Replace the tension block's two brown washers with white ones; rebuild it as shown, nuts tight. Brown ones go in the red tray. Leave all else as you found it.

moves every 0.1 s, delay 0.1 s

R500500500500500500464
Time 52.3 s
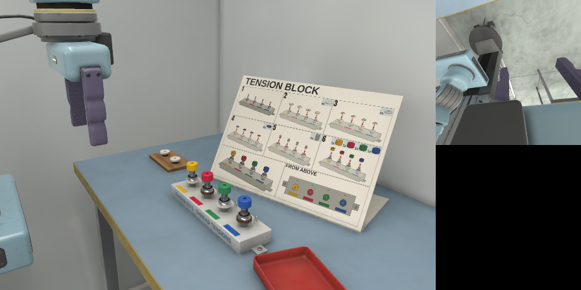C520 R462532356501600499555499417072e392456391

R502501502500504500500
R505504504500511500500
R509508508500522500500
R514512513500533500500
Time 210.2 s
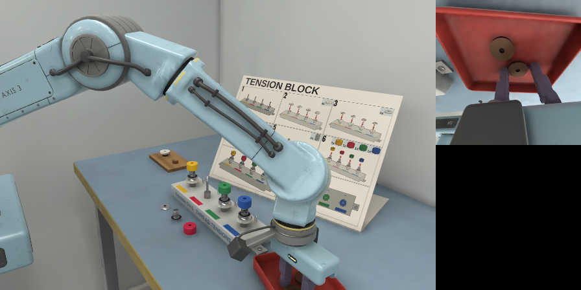C520 R532605373500600500555500417035e463514386

R499463502
R499452502
R496454509
R491465520500499500506
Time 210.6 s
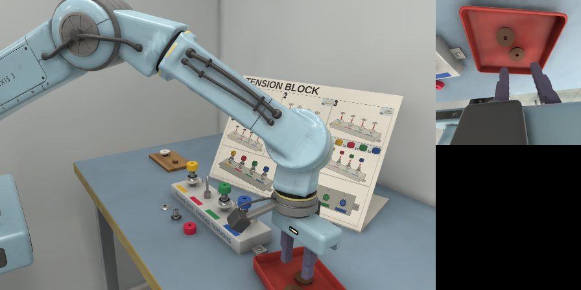C520 R531591373500600500555500417035e459506387

R483480536
R476491548500498500500
R473498555500497501500
R472500556500497501500
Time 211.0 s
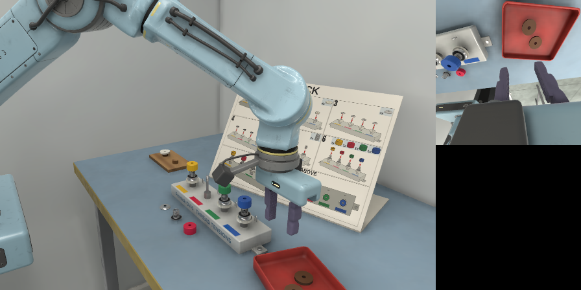C520 R524581388501600500557500418041e452493395

R473500555500497500500
R473499556500497500500
R472500556500497500500
R472500556500497500500
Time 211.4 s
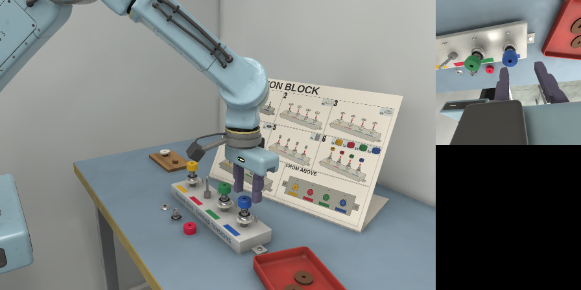C520 R512581412500600500561500420041e445484407

R472499556500497500500e486490525
R473500556500497501500e487492525
R473500555500497501500e488494526
R473500556500497500500
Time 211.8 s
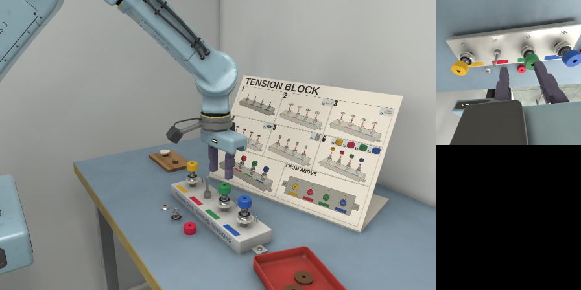C520 R500581436500600500564500423041e438479419

R472500557500497500500
R472500557500497500500
R473500555500497500500
R473500555500497500500
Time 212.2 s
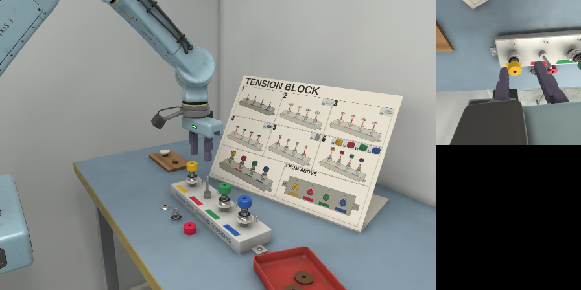C520 R487581461500600500567500426041e433477431

R473500556500497500500
R473500557500497500500
R472500556500497500500
R472500556500497500500
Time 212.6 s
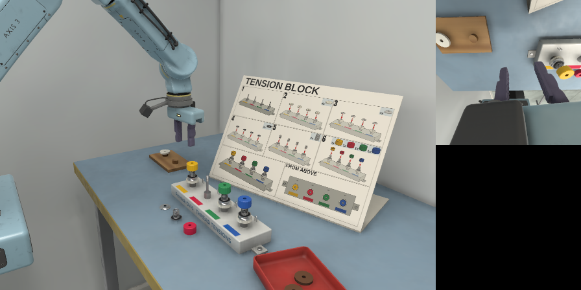C520 R475581485500600500570500429041e427479444

R473500555500497500500
R474502555500497500500
R477508548500498500500
R481517537500498501500
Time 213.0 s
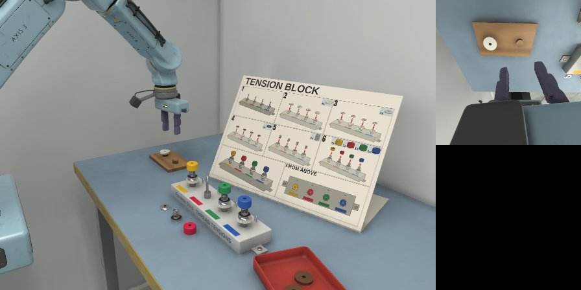C520 R463581509501600500574499432041e422483457

R489528522
R496535509
R499529502
R499517500
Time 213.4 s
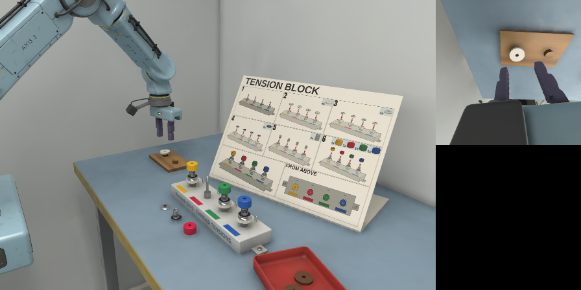C520 R458592520500600499575500434041e423491467

R500506500
hold
hold
R500500499
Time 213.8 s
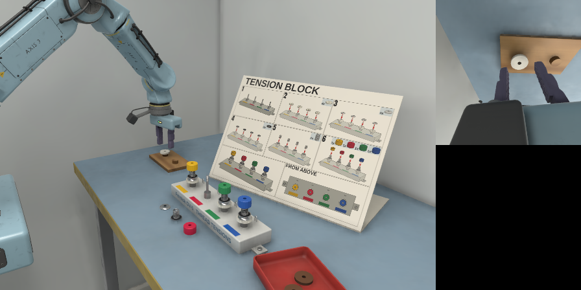C520 R457596520500600500575500434041e424493468

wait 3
R499505499
R498510498
R499512498
R500510499
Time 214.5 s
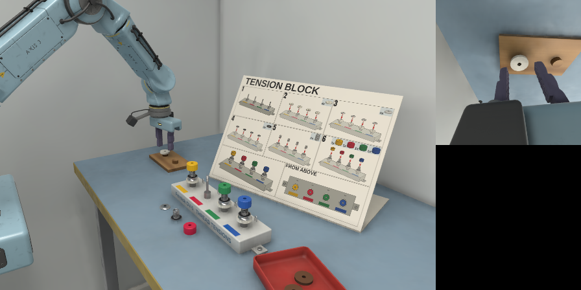C520 R457598520500600500575500434041e424494468

R502507498
R503504498
hold
hold
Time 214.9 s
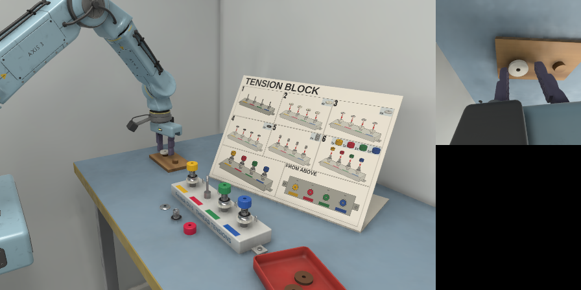C520 R458602519500600500575500434041e425496469

R500500500500500499460
hold
hold
hold
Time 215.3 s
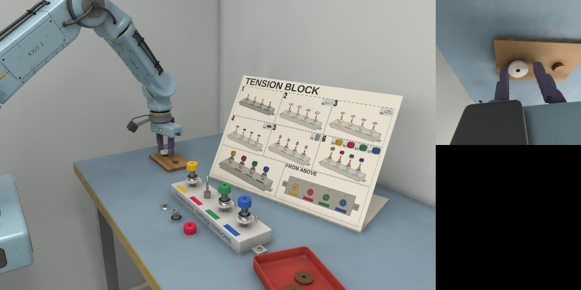C520 R458602519500600500575500434034e425496469

hold
hold
hold
hold
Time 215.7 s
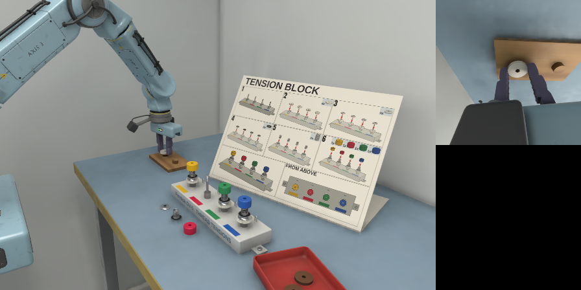C520 R458602519500600500575499434030e425496469

R500491500500501500500
R500481499500502500500
R502466495500506500500
R505458489500510501500
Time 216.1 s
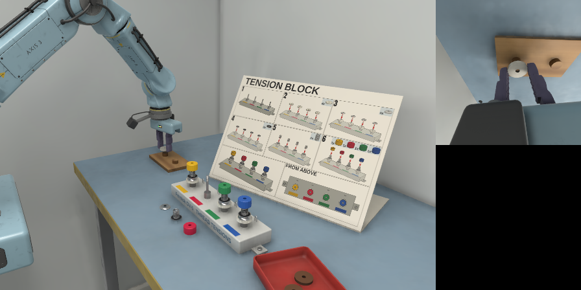C520 R458598519501600500574500432029e424493468

R511460477500512501500
R517470465500512500500
R522483455500511500500
R523494452500509500500
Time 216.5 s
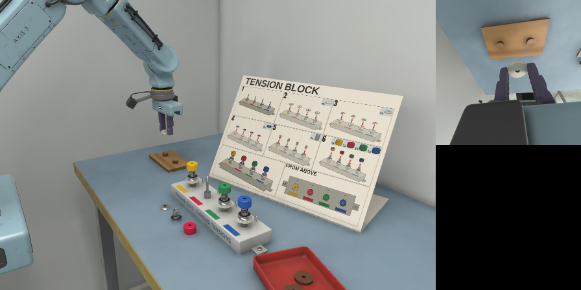C520 R463582509500600500562500421029e421483458

R524499451500509500500
R524499451500508500500
R524500451499508500500
R523500451499508500500
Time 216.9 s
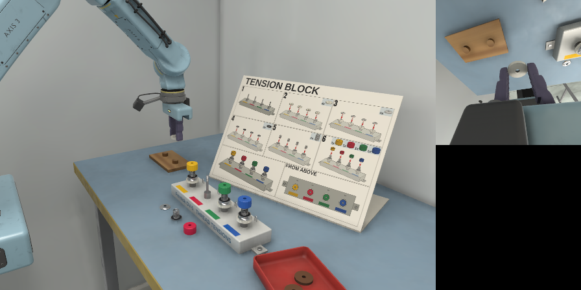C520 R473580488500600500550500414029e424478447

R523500451500508500500
R524500450500508500500
R524500450500508500500
R523500452500508500500
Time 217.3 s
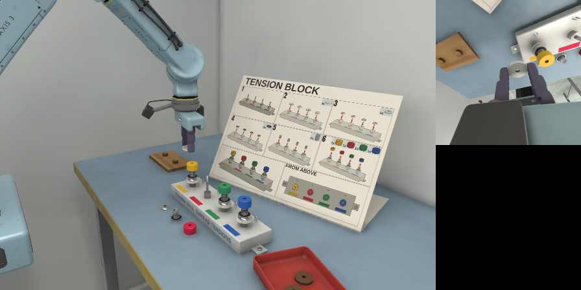C520 R484580466500600500539500408029e429477437

R522500454500507500500
R521501457500507500500
R515504469500505500500
R508508484
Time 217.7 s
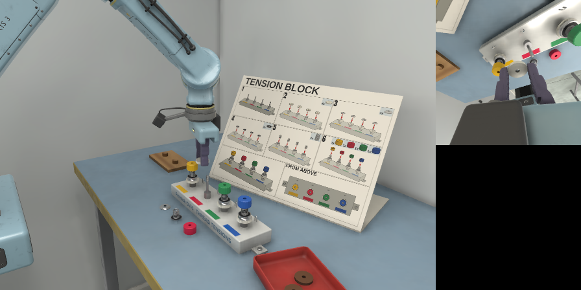C520 R494580446500600500529500404029e434477428

R503510494499501500500
R501510498
R500506500
hold
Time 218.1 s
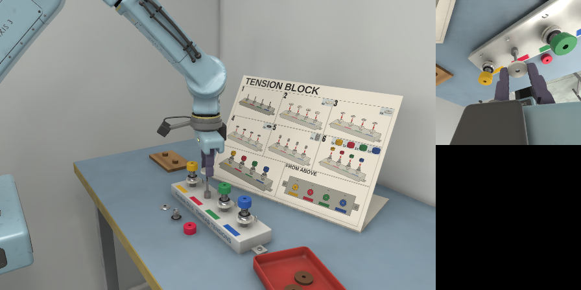C520 R496584442500600500527500404029e437480427

hold
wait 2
R500503500
R500505500
R500506500
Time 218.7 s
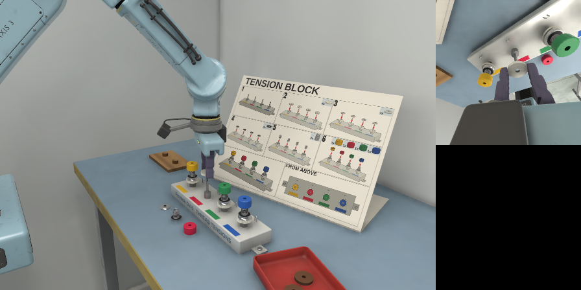C520 R496585442500600500527500404029e437480427

R500504500
R500502500
R500501500
hold
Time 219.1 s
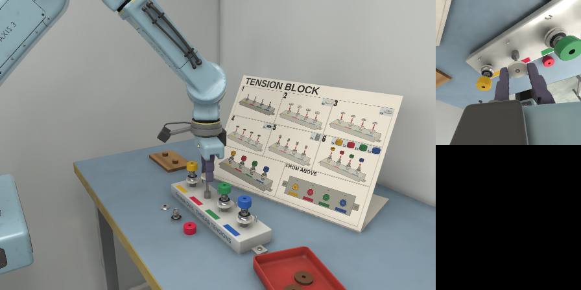C520 R496587442500600500527500404029e438481427

hold
R500507500
R500514500
R500518500
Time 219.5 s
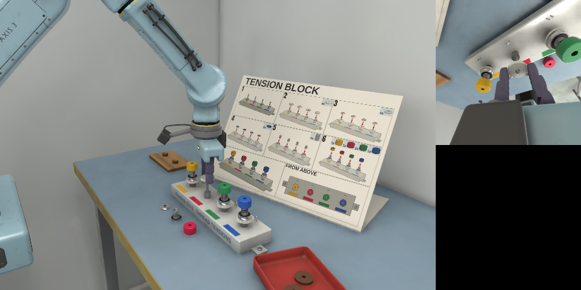C520 R496589442500600499527500404029e439481427

R500517500
R500513500
R500509500501500500510
R500504500501500500509
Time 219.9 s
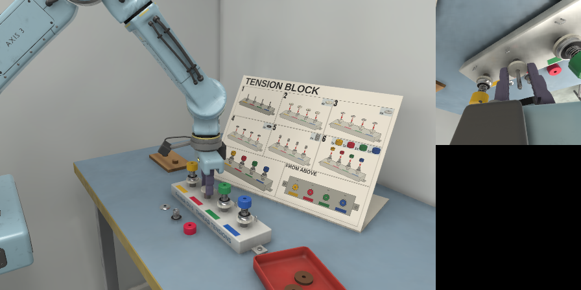C520 R496595442500600500527500404029e442485428

hold
hold
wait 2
R499494501
R497489502
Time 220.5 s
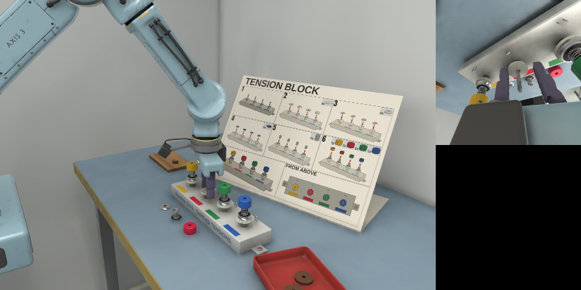C520 R496596442500600500527500404039e442485428

R489489499
R479494496499499500500
R468498496500495500500
R460502499500489500496
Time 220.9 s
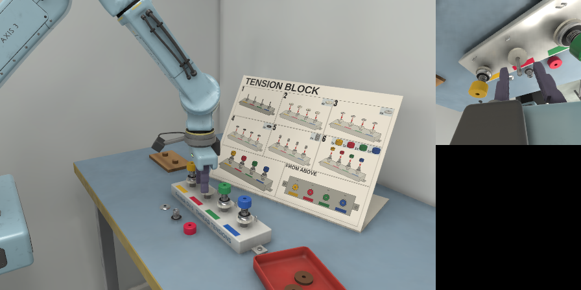C520 R491592441500600500527500404039e438481427

R458505503500483500500
R460508508500480500500
R471514507500485500500
R484520504500491500500
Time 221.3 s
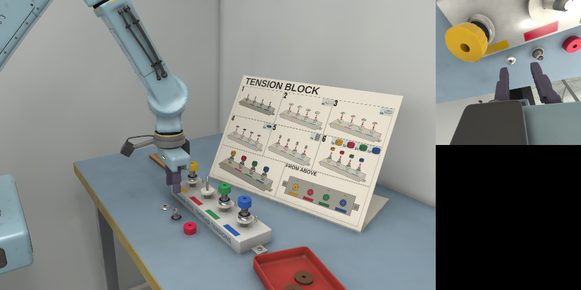C520 R474594442500600500548500412035e431475427

R494518501
R499512500
R500506500
hold
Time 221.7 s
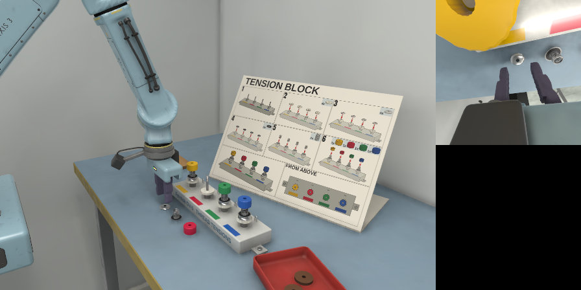C520 R469601443500600500555500416035e434478429

hold
hold
hold
R500505500
R500509500
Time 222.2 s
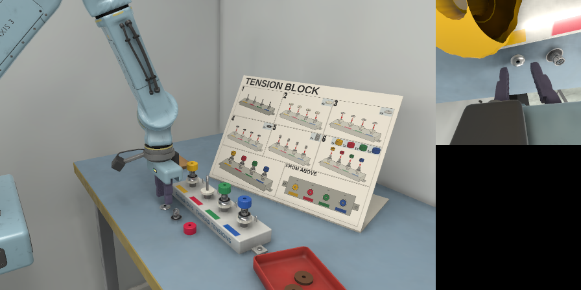C520 R469602444500600500555500416035e435479429

R501510499
R501509498
R502507497
R502504497
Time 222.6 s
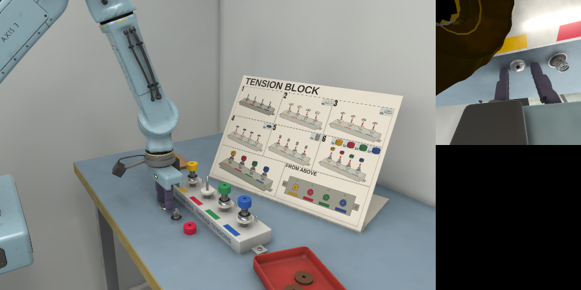C520 R470606443500600500555500416035e438481430

hold
hold
R500500500500499500465
hold
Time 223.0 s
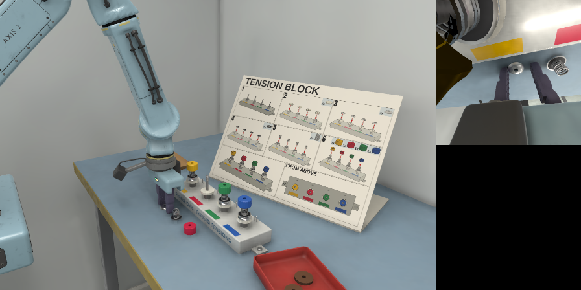C520 R470607442500600500555500416035e439482429

hold
hold
hold
hold
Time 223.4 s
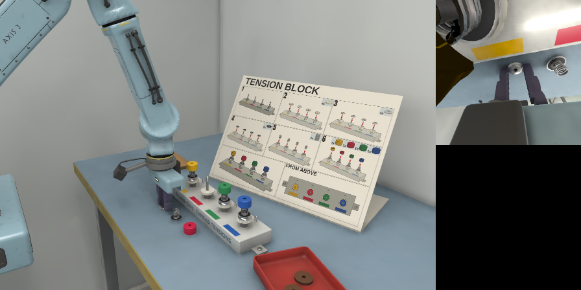C520 R470607442500600500555500417023e439482429

hold
hold
R500492500500501500500
R500482500
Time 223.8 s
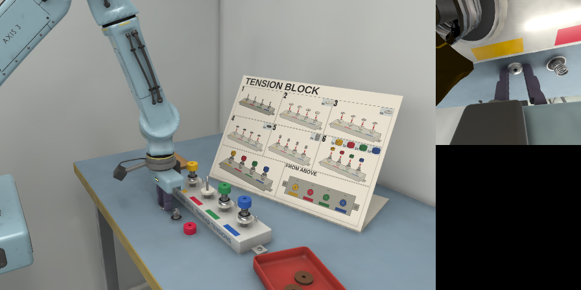C520 R470607442500600500555500417023e439482429

R500468500500502500500
R501457500500504501500
R505453500500506501500
R512458500500507500500
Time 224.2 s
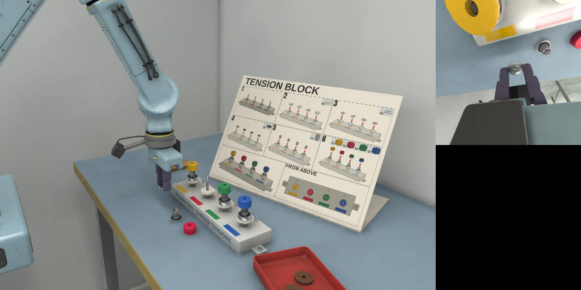C520 R471591442500600500551500414023e430474426

R527471499500509500500
R540484498500512500500
R547495497500513501500
R544500498500512500500
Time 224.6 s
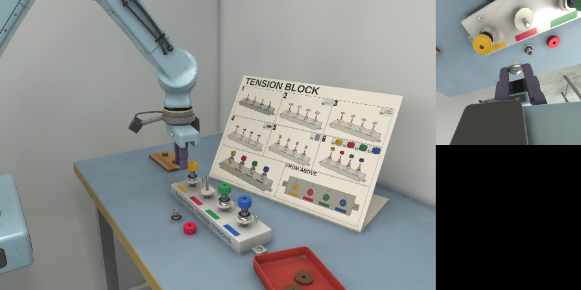C520 R484580442500600500538500407023e427471424

R533504498500509499500
R519508499500505499500
R508509499500502500500
R503509500
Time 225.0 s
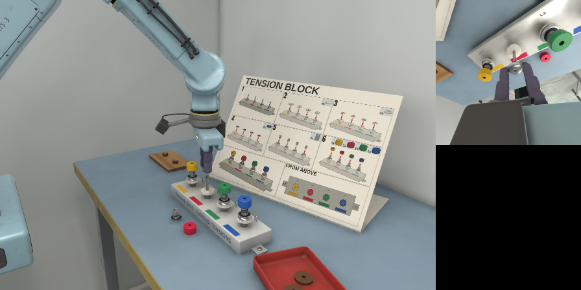C520 R496582441500600500527500404023e435478426

R501506500
hold
hold
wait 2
R499502500
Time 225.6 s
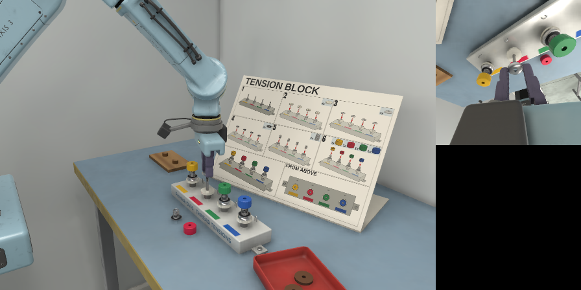C520 R496584441500600500527500404023e437480426

R499504500
R500506500
R500505500
R500503500
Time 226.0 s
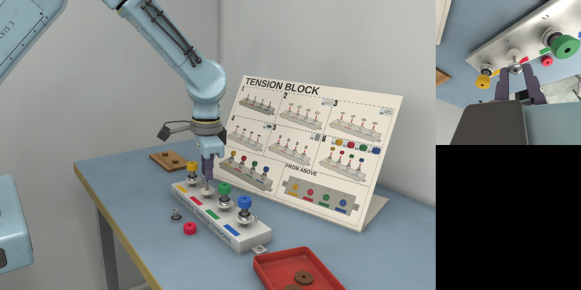C520 R496586441500600500527500404023e438480426

hold
hold
R500506500
R500512500
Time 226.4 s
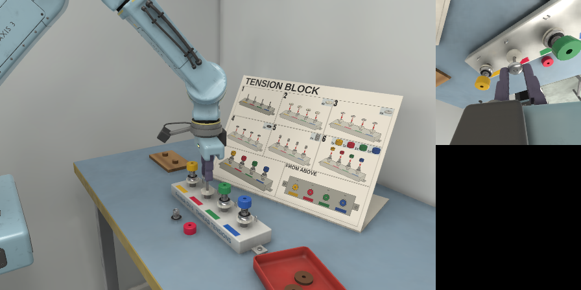C520 R496587441500600500527500404023e438481426

R500516500
R500515500
R500511500
R500507500500500500511
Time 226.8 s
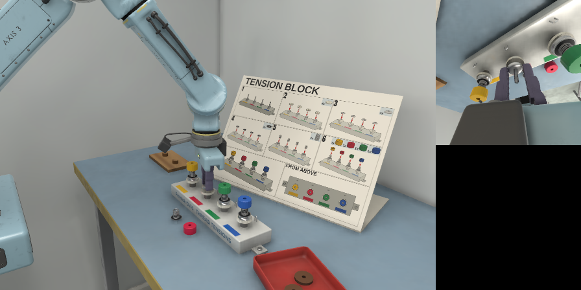C520 R496593441500600500527500404023e441483427

hold
hold
hold
hold
hold
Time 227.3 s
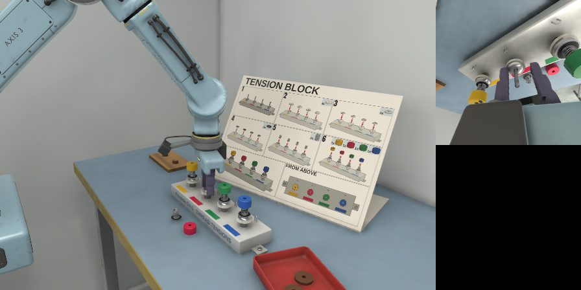C520 R496594441500600500527500404034e442484427

R498495501
R494491502
R482492498
R471496493500498500500
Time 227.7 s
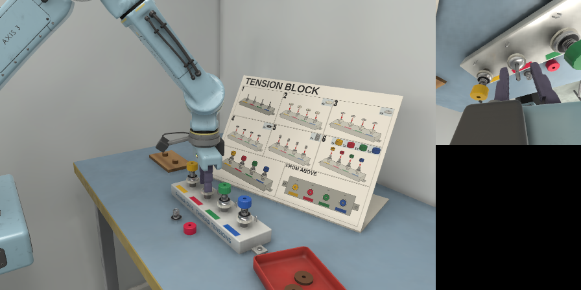C520 R494592442500600500527500404034e440483427

R466501484500489500500
R469506478500480500500
R476513478500479500500
R483517484500484500500
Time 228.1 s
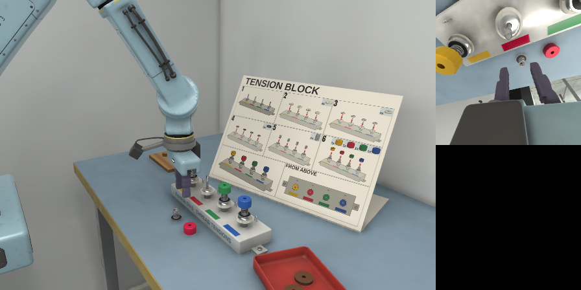C520 R481593434500600500545500411034e435477423

R492517492500491500500
R498513497
R499508500
hold
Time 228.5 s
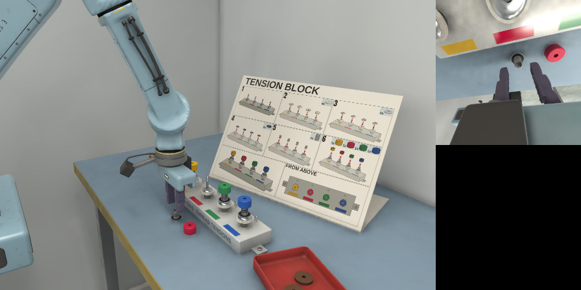C520 R477600431500600500555500417034e437479420

R500500500
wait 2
R501505500
R501511500
R501514500
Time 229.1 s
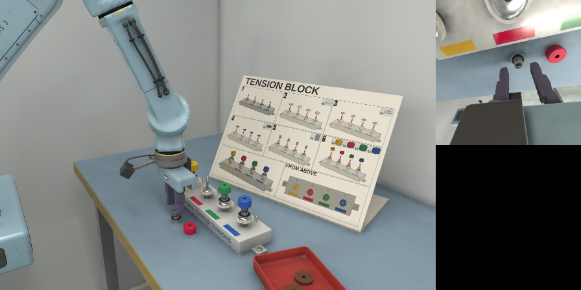C520 R477601431500600500555500416034e438479420

R500513499
R501509498
R502505497
R502502497
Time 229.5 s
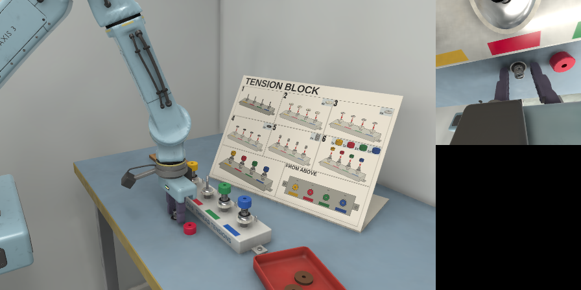C520 R478606430500600500555500416034e442483420

hold
hold
R500500501500500500491
hold
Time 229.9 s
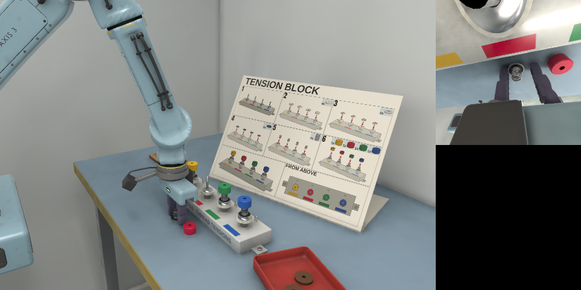C520 R478607430500600500555500416034e442483420

R500500500
hold
R500500500500500500475
hold
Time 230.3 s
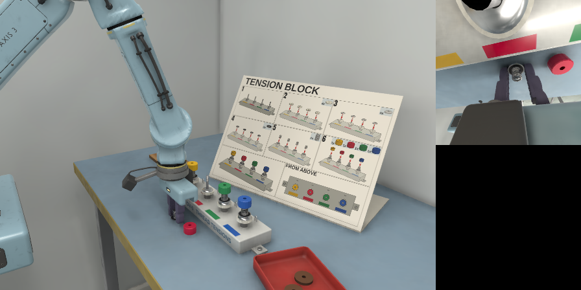C520 R478607430500600500555500416025e442483420

hold
hold
hold
hold
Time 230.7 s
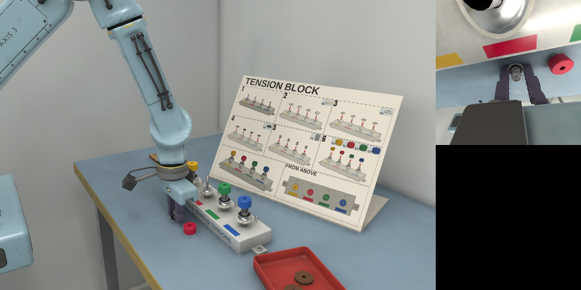C520 R478607430500600500555500416023e442483420

R500493500
R500484500
R500470500500502500500
R501460500500504500500
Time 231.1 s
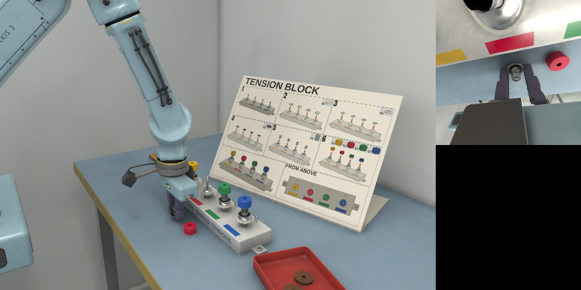C520 R478603430500600500555500416023e440481420

R503456502500505500500
R508457505500507501500
R518468511500510501500
R528481517500512500500
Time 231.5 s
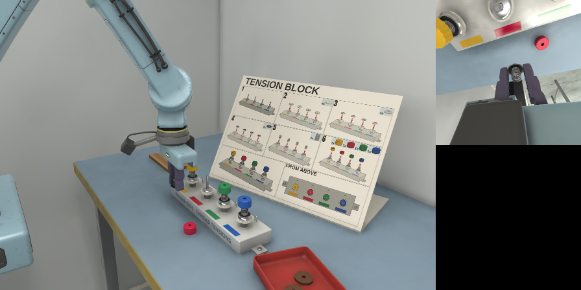C520 R480585431500600500548500412023e429472418

R533493521500513500500
R532499520500512500500
R523504515500509500500
R513508508500505500500
